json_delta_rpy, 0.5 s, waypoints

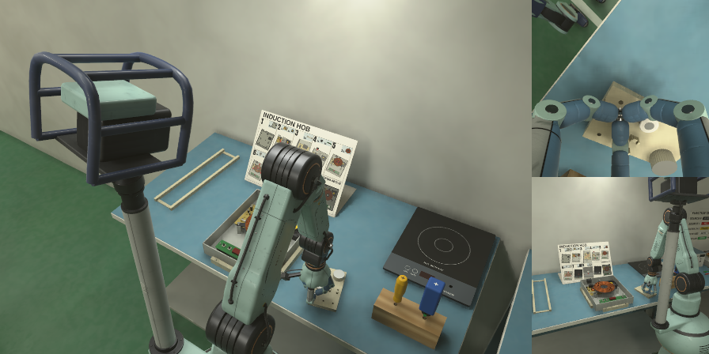R 328 -10 34, 0 0 -100, 97 23 0, 6, tips 0 -11 132, 10 5 132, -9 5 132. Base. Camera -406 -379 1201, 62 45 -64, 55 -83 -4

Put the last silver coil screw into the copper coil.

{"arm": {"position": {"x": -0.2, "y": 0.1, "z": 19.0}, "grip": 0.02, "thumb": {"thumb_x": 0.0, "thumb_y": 0.1, "thumb_z": -0.7}, "index": {"index_x": -1.6, "index_y": -0.7, "index_z": -0.4}, "middle": {"middle_x": 1.3, "middle_y": -0.6, "middle_z": -0.4}}, "base": {"forward": 0.0, "left": 0.1, "turn_left": 0.0}}
